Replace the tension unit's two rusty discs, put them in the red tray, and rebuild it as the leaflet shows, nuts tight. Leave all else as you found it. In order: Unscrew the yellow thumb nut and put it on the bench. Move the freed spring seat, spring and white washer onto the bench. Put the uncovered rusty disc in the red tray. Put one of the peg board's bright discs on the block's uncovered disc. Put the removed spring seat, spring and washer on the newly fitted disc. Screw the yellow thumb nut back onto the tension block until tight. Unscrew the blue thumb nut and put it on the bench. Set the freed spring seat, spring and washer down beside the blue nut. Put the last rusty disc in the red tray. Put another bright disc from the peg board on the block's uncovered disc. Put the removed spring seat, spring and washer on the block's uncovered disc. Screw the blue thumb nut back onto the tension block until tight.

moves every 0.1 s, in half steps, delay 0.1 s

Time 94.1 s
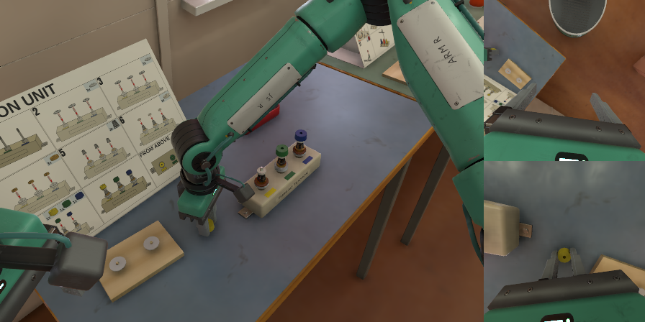C543 R479656370500600500466500406024e550546394 L453584284500600500476500403110e459543192

hold
hold
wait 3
R502498498500500500512
hold
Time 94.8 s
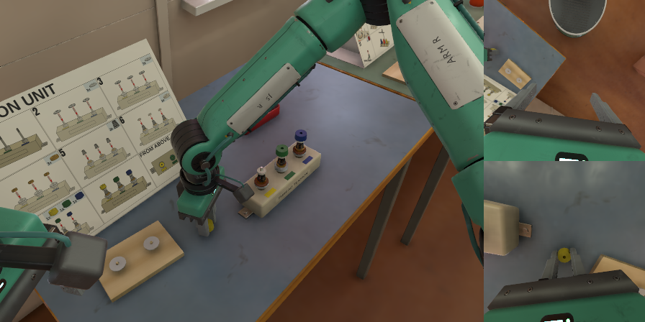C543 R479656370500600500466500406034e550546394 L453584284500600500476500403110e459543192

hold
R502486498
R502470498
R502444498
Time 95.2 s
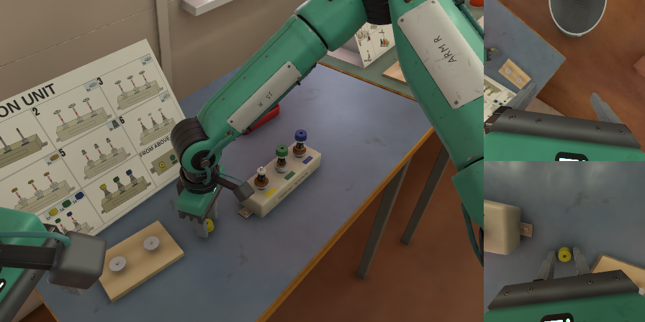C543 R479654370500600500466500406036e551545394 L453584284500600500476500403110e459543192

R502418498
R504402500
R510400503
R529416516
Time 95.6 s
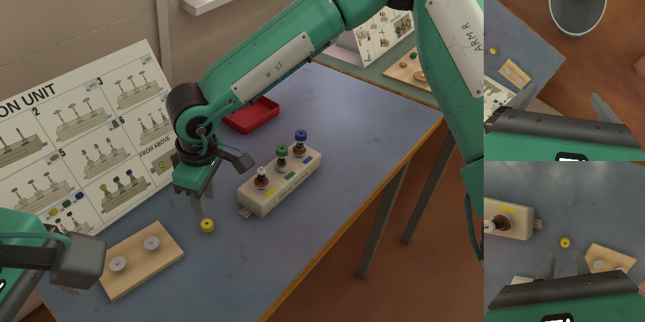C543 R480634371500600500466500406036e561539393 L453584284500600500476500403110e459543192

R556442532
R577466548
R586486554500502500500
R581500550
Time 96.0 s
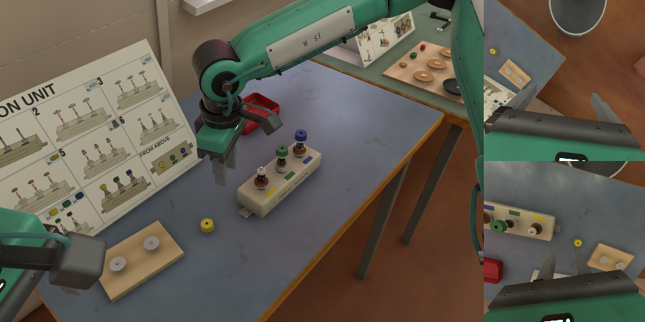C543 R495625381499600500465499406036e583545399 L453584284500600500476500403110e459543192

R569508541
R560512534502500498489e567598521
R541534521e539598519
R519558509e509560511
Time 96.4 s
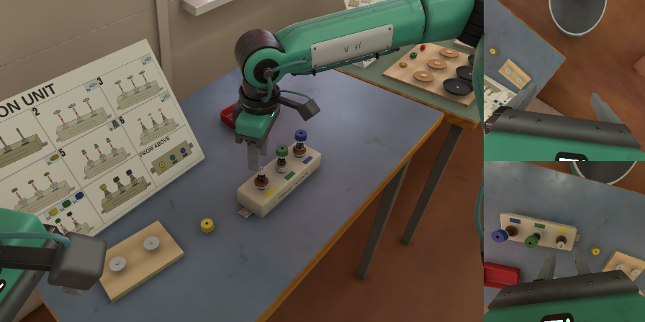C543 R506628387499600499465499406026e597560402 L453584284500600500476500403110e459543192

R510560503e496528506
R506546498e494516504
R504528496e496512504
R504516498
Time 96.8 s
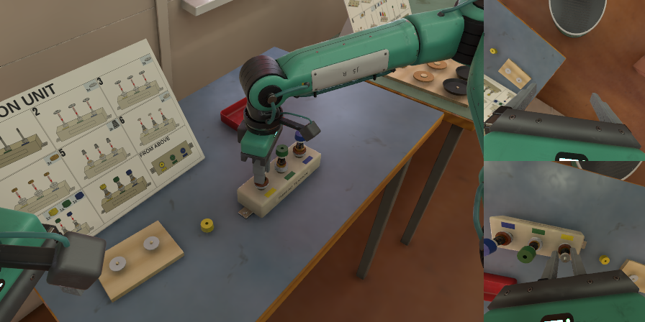C543 R507639388500600500465500406025e598570404 L453584284500600500476500403110e459543192

hold
hold
hold
hold
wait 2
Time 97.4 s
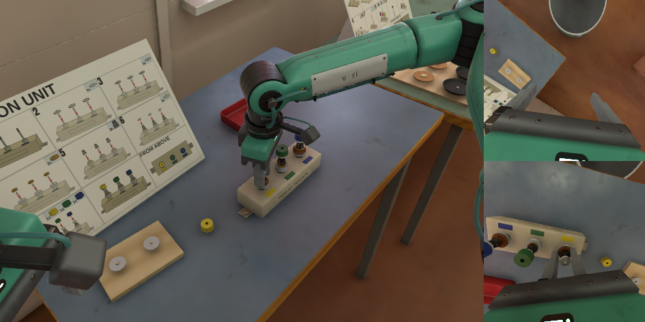C543 R507641388499600500465500406025e598571404 L453584284500600500476500403110e459543192

R506498498
hold
hold
hold
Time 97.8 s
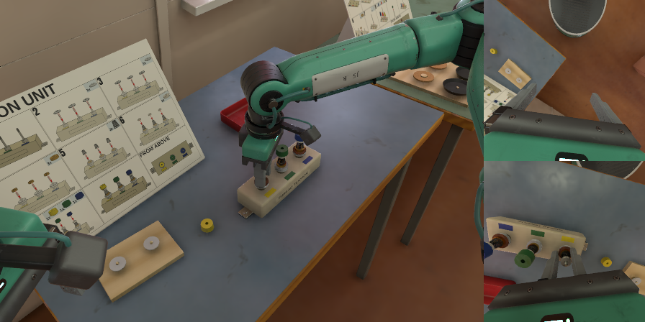C543 R507641388499600500465500406025e598571404 L453584284500600500476500403110e459543192

R502498498
R502502498
R504506498
R504506498
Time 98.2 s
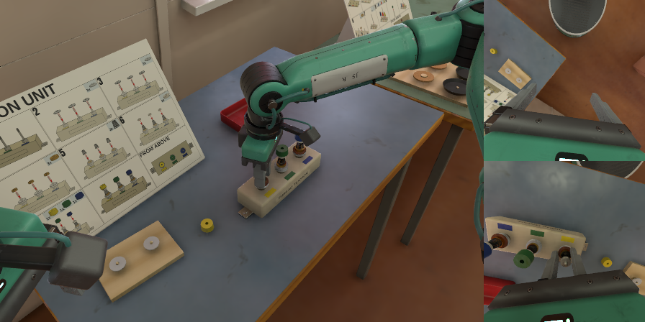C543 R507642388499600500465500406025e598572404 L453584284500600500476500403110e459543192

R504498498
hold
hold
hold
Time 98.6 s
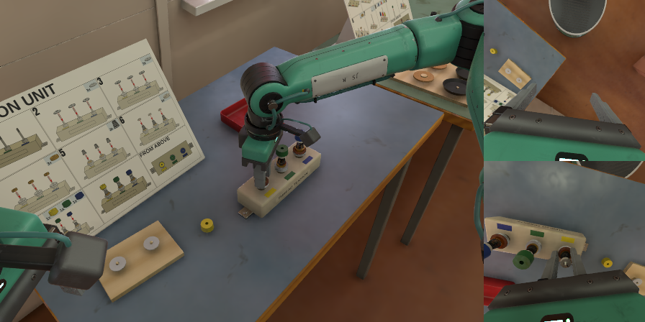C543 R507642388499600500465500406025e598572404 L453584284500600500476500403110e459543192

hold
hold
R504498498500500500486
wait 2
R504498500
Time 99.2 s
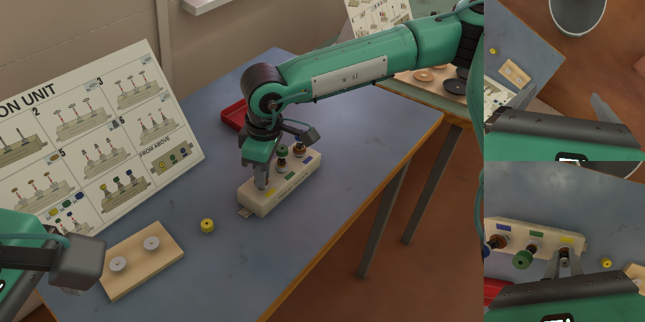C543 R507642388499600500465499406019e598572404 L453584284500600500476500403110e459543192

hold
hold
R504478500
R504458500
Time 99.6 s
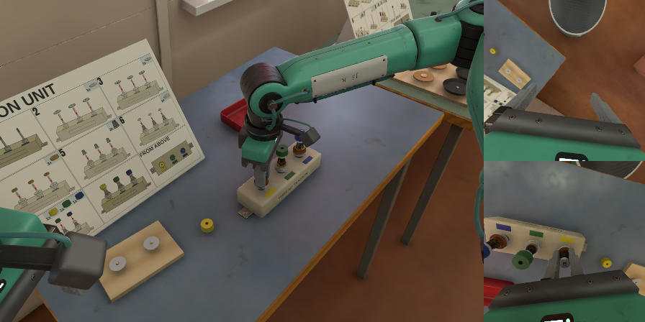C543 R507642388499600499465499406019e598572404 L453584284500600500476500403110e459543192

R504446500
R502442500
R486446499
R464456495
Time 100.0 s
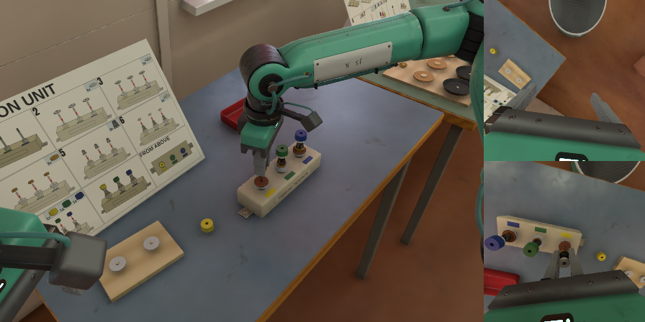C543 R507632388500600500465499406019e599568404 L453584284500600500476500403110e459543192

R435478485e415390480
R411498479e387396476
R415526480
R439550485
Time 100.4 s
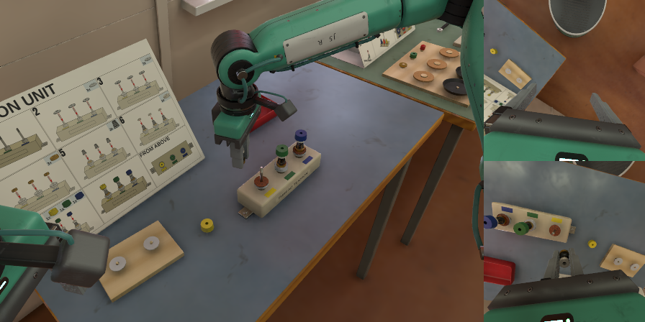C543 R494627386501600500465500406019e582548400 L453584284500600500476500403110e459543192

R468566494
R490572497
R500576500
R502574498
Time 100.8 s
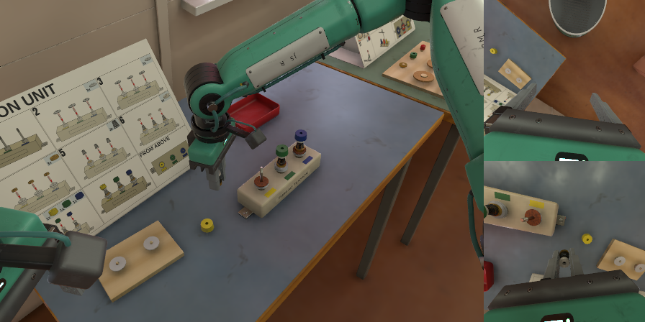C543 R485641385500600500465500406019e568547399 L453584284500600500476500403110e459543192

R502562498
R502544498e470506496
R502528498e476500494
R502514498
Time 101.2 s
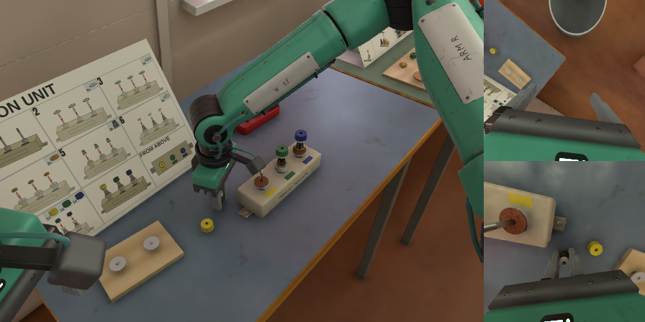C543 R485655385500600500465500406019e562550399 L453584284500600500476500403110e459543192

hold
hold
hold
R500498498
hold
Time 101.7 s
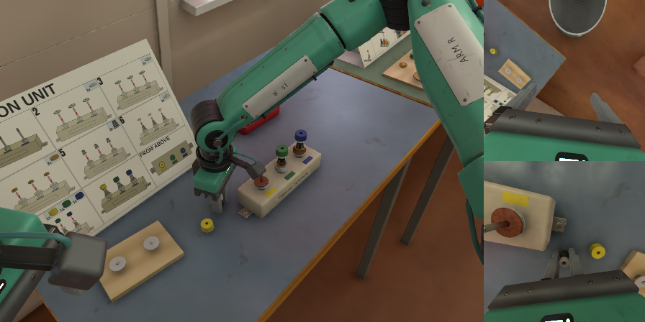C543 R485657385500600500465500406019e561550399 L453584284500600500476500403110e459543192

hold
hold
R502498498500500500522
hold
hold
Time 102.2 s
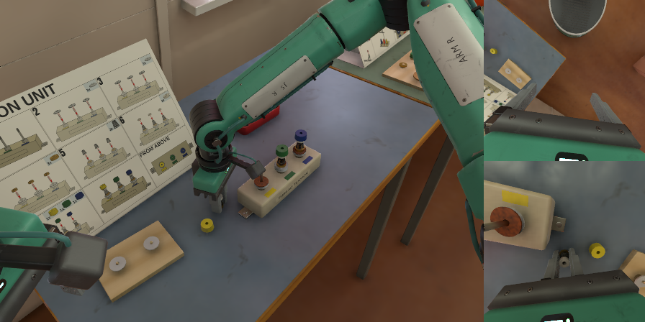C543 R484657385500600500465500406033e561550399 L453584284500600500476500403110e459543192

hold
R502494498
R504478498
R504454498
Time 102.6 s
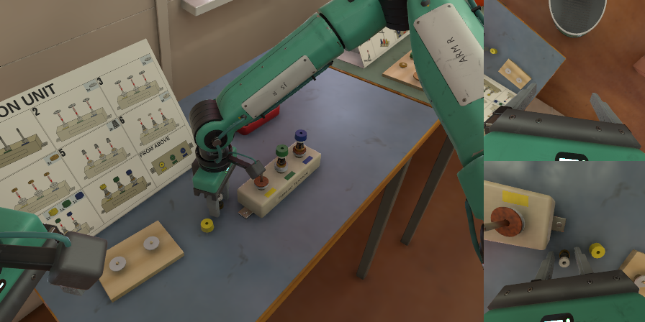C543 R484656385500600500465500406041e561550399 L453584284500600500476500403110e459543192

R502426498
R502408498
R508400499
R522406502
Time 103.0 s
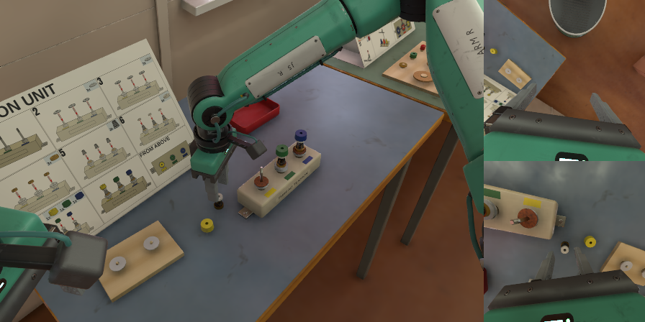C543 R485642385500600500465500406041e567546398 L453584284500600500476500403110e459543192

R552426508
R575452512
R581480512
R579498512e583590522
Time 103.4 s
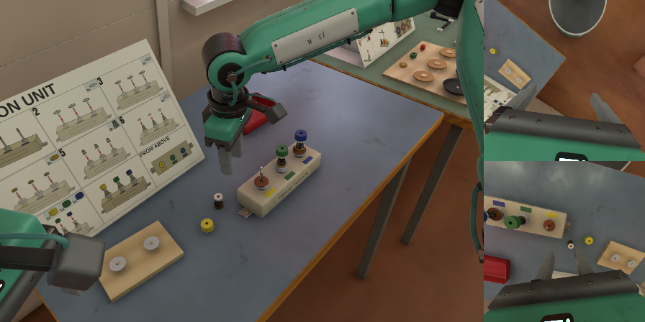C543 R497626387499600500465499406041e589550400 L453584284500600500476500403110e459543192

R560522508e563606523
R534552504e525578514
R518564501e502526504
R508562497e492504501
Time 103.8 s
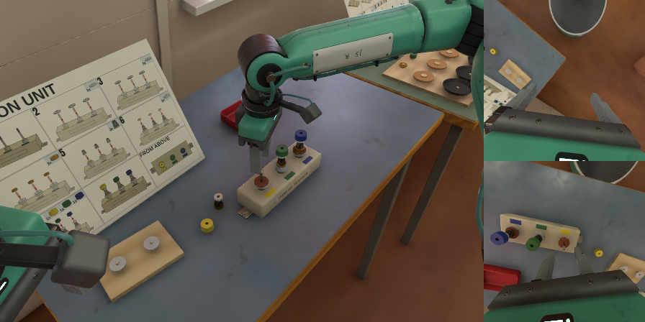C543 R507631389499600499465499406041e598567403 L453584284500600500476500403110e459543192

R506548496e490510503
R504528498e494514504
R504512500
hold
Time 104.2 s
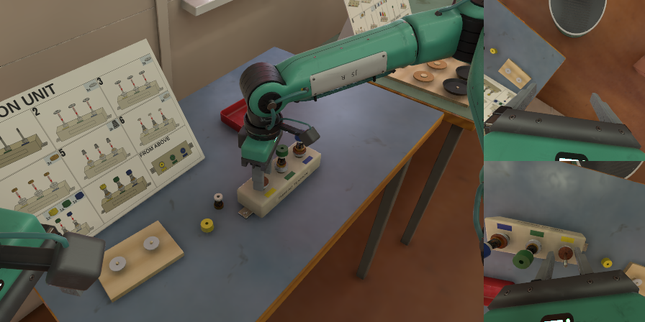C543 R507642388500600500465500406041e597568404 L453584284500600500476500403110e459543192

hold
R502496496502500500478
hold
R502498498500500500500
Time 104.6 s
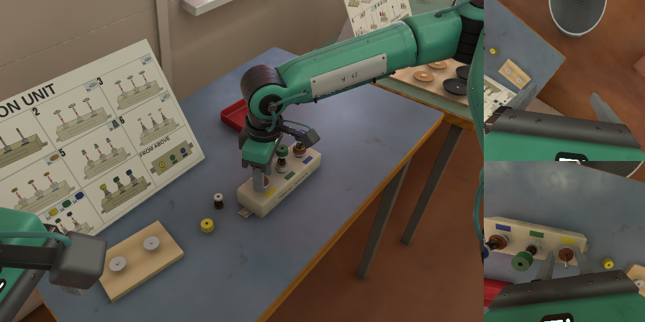C543 R507643388500600500465500406037e597569404 L453584284500600500476500403110e459543192

hold
hold
hold
R504494500
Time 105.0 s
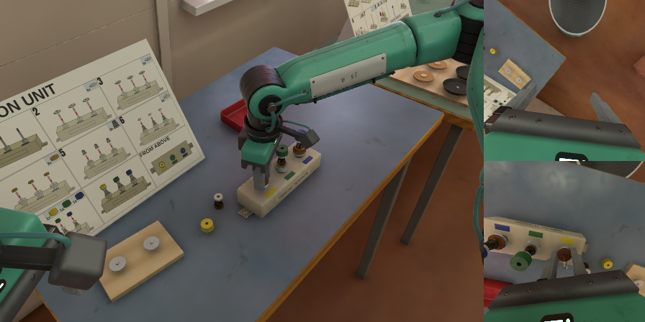C543 R507643388500600500465500406027e597569404 L453584284500600500476500403110e459543192

R504478500
R504458500
R504442500
R504436502
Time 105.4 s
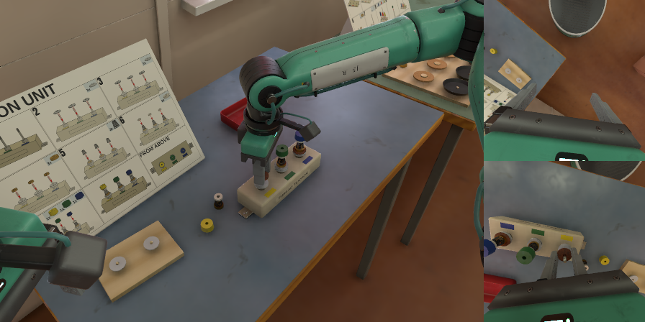C543 R507637388500600499465499406027e598568404 L453584284500600500476500403110e459543192

R503436510502504500500
R502444524502508500500
R502468554500518498500
R502490584500530500500
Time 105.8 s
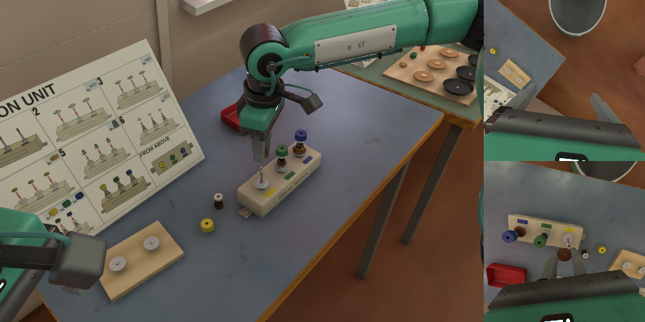C543 R507625395500600500458500409027e600562402 L453584284500600500476500403110e459543192

R501502600500536500500
R500502606502538500500
R500502606502538500500
R498502604502538500500
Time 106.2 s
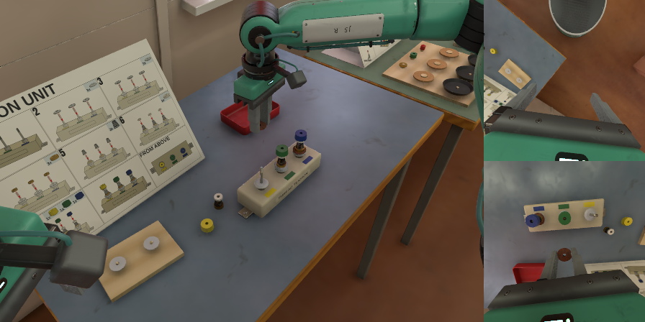C543 R507626415500600499437500422027e599563403 L453584284500600500476500403110e459543192

R498502604502538500500
R498502604502538500500
R498502606502538502500
R498502604502538502500
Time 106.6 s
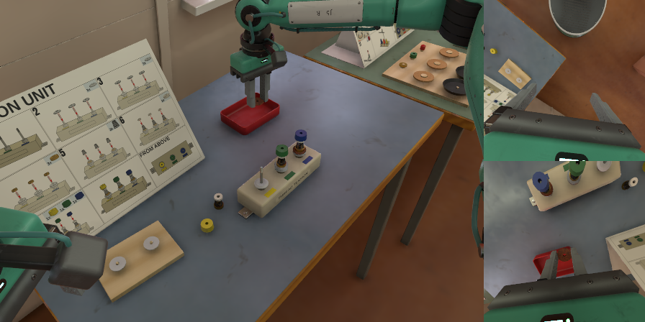C543 R506627442500600499416500446027e590559403 L453584284500600500476500403110e459543192

R498502604502538500500
R499506602502536500500
R497524592504532500500
R498546576504528500500
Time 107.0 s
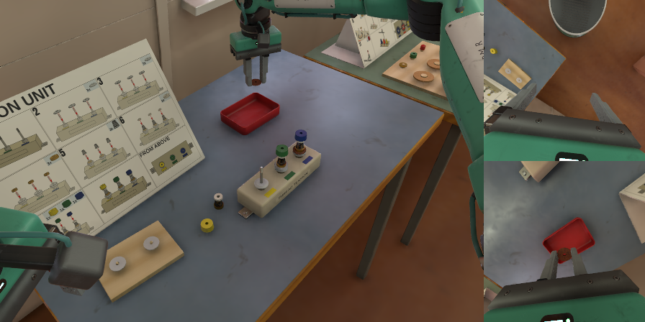C543 R505629462500600499405500469027e578557403 L453584284500600500476500403110e459543192

R499566542502516500500
R501572512
R502554500502500502500
R502530496
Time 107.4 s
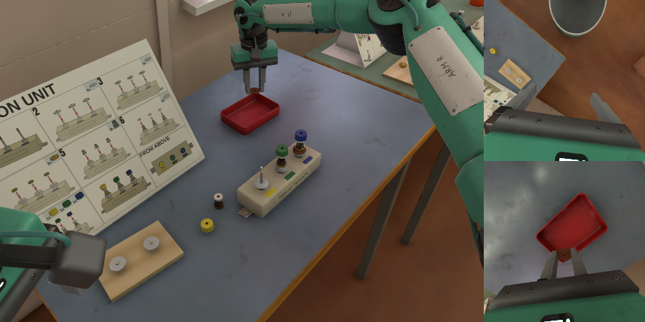C543 R505643471501600500402501478027e566563403 L453584284500600500476500403110e459543192

R502510494
hold
R502498496
hold
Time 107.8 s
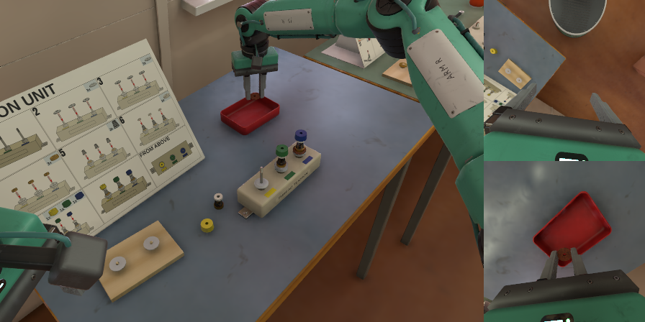C543 R505646470500600500402500478027e566565404 L453584284500600500476500403110e459543192

hold
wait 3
R500496494
hold
R502494496
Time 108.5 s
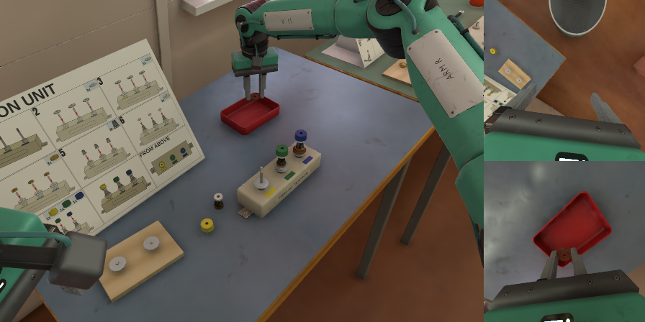C543 R505646470500600500402500478027e565565404 L453584284500600500476500403110e459543192

hold
R503500490
R502506478
R502516476
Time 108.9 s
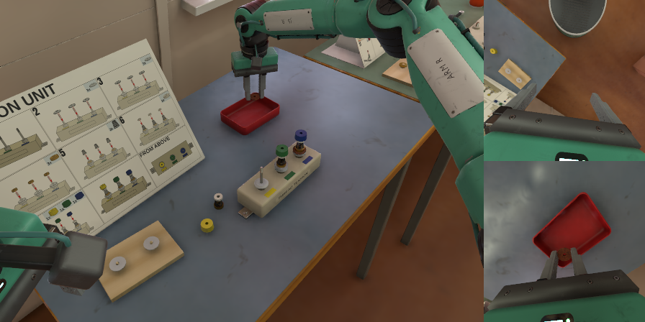C543 R505646469500600500402500478027e566564404 L453584284500600500476500403110e459543192

R503532484
R503536492
R502528496
R502516496
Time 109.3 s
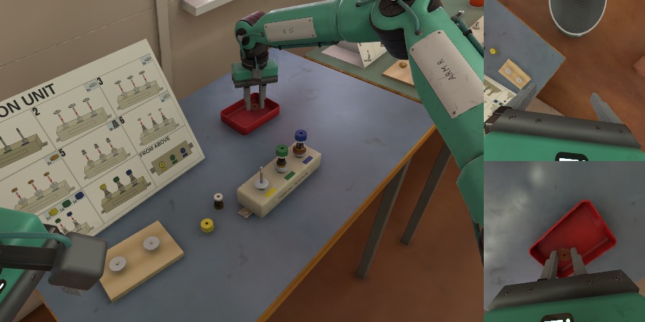C543 R505653466500600500402500478027e567566404 L453584284500600500476500403110e459543192

R502510496
R502504496
hold
hold
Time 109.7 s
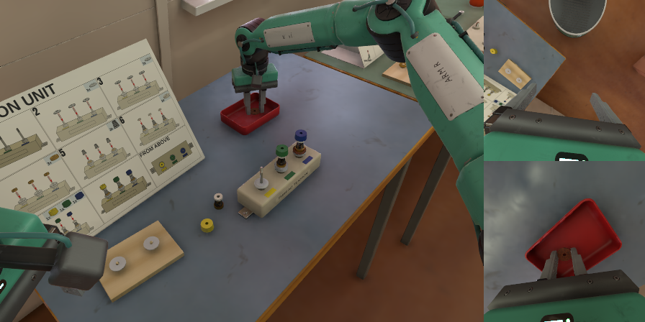C543 R505655466500600500402500478027e566567404 L453584284500600500476500403110e459543192

R502498498
hold
hold
hold
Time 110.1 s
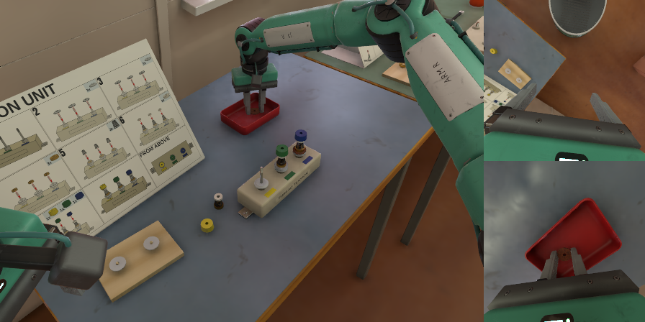C543 R505655466500600500402500478027e566567404 L453584284500600500476500403110e459543192

R502496496
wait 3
R502496498500500500510
R502496498500500500505
hold
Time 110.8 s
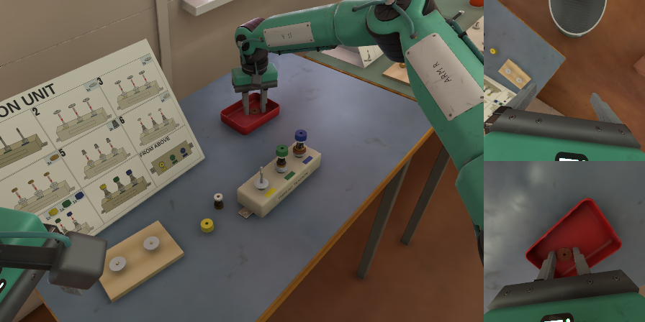C543 R505655467500600500402500478037e566567404 L453584284500600500476500403110e459543192

R502486496
R502468494
R500442494
R500414494500500500510
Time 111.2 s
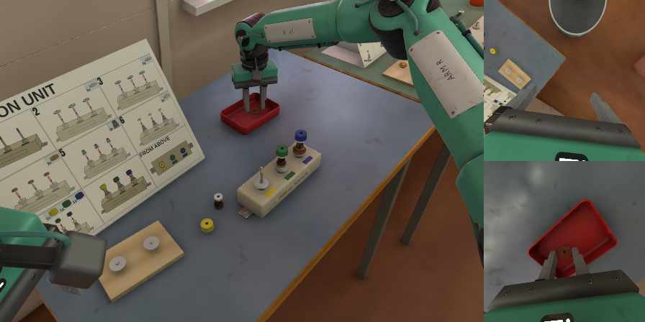C543 R505651466500600500402500478032e567565404 L453584284500600500476500403110e459543192

R492410477500496500500
R480424450500490500500
R469452426500484500500
R462478411500480498500
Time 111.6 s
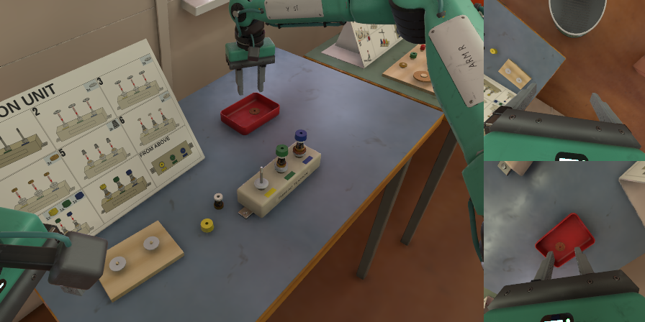C543 R500634457499600500404499471042e573556402 L453584284500600500476500403110e459543192

R457494407500480498500
R455498404500480500500
R457498403500478502500
R459498403498478502500
